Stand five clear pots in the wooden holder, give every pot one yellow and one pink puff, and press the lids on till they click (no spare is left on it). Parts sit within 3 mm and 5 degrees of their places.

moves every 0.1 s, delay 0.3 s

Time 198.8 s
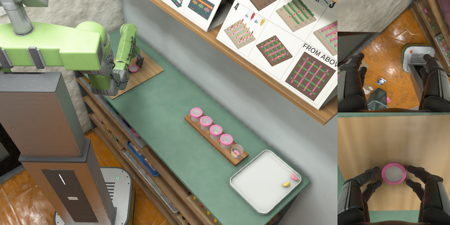C551 R445827600500600500422500437056t518464647i518536647m482536647r482464647e434776524 L288816545500600500600500497126t518574647i518426647m482426647r482574647e330778485

Rt500514495i500477493m500478493r500518494
Rt500520492i500468488m500469488r500528489
Rr500527490
Ri500470490m500471490
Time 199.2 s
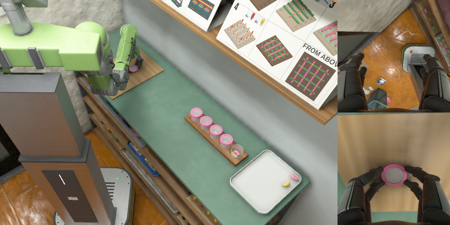C551 R445827599500600500422500437046t518470647i518532647m482531647r482471647e434776524 L288816545500600500600500497126t518574647i518426647m482426647r482574647e330778485

R501502498i500471490m500472490
hold
R502500497
R506490493
R513479487
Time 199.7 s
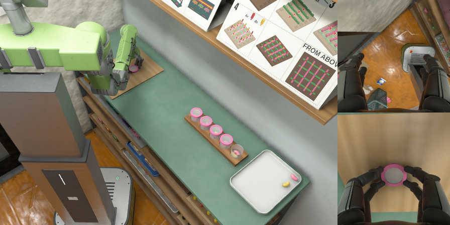C551 R445827600500600500422500437043t519471646i518530646m482529646r482472646e434776524 L288816545500600500600500497126t518574647i518426647m482426647r482574647e330778485

R526474474
R538477461
R546483454
R549489451
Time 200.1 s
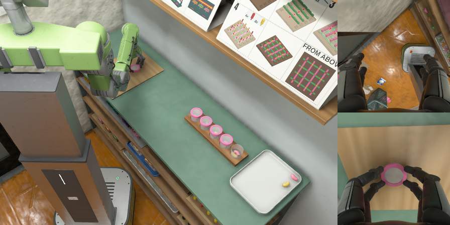C551 R451820594500600501422500437043t519471646i518530646m482529646r482471646e436776520 L288816545500600500600500497126t518574647i518426647m482426647r482574647e330778485

R550493450
R550495450
R550495450
R549495449
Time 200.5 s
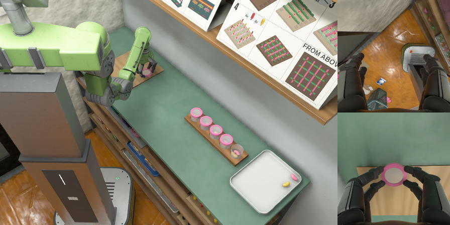C551 R470815574499600501422500437043t519471646i518530646m482529646r482471646e440776507 L289816545500600500600500497126t518574647i518426647m482426647r482574647e330778485

R548495448
R548496447
R547495447
R547495447
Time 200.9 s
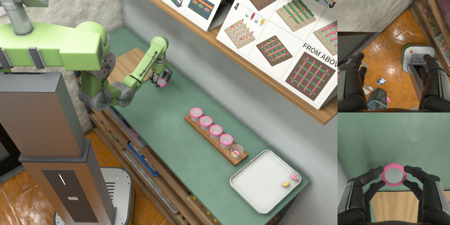C551 R491813553499600501422500437043t519471646i518530646m482529646r482471646e442774498 L289816545500600500600500497126t518574647i518426647m482426647r482574647e330778485

R547495447
R546495446
R546494445
R545495445
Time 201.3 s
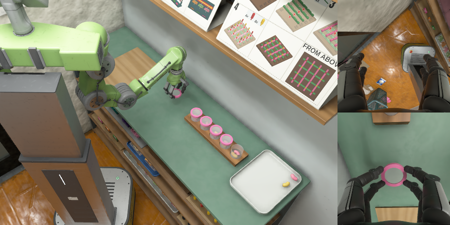C551 R511811532499600501422500437043t519471646i518530646m482529646r482471646e448772494 L289816545500600500600500497126t518574647i518426647m482426647r482574647e330778485

R545495444
R544495444
R544494444
R544494444
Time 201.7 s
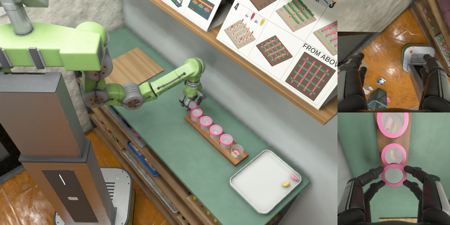C551 R530810509499600501422500437043t519471646i518530646m482529646r482471646e458768490 L289816545500600500600500497126t518574647i518426647m482426647r482574647e330778485

R544494444
R544494444i501471490m501472490r501526491
R544494444i501471490m501472490r501526491
R543494445i501471490m501472490r501526491
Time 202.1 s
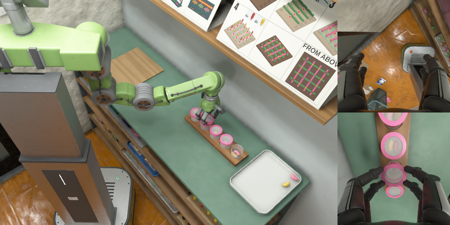C551 R548808486499600501422499437043t519471646i518530646m482529646r482471646e474762484 L289816545500600500600500497126t518574647i518426647m482426647r482574647e330778485

R540495448i501471490m501472490r501526491
R535497454i501471490m501472490r501526491
R527500465i502471490m502472490r502526491
R518502476i502471490m502472490r502526491
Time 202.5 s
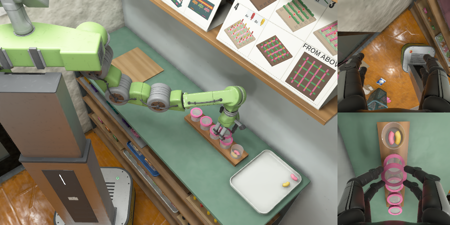C551 R566807463498600501422499437043t519471646i518530646m482529646r482471646e491752474 L289816545500600500600500497126t518574647i518426647m482426647r482574647e330778485

R508501488i502471490m502472490r502526491
R502499496i502471490m502472490r502526491
Ri502471490m502472490r502526491
Ri502471490m502472490r502526491
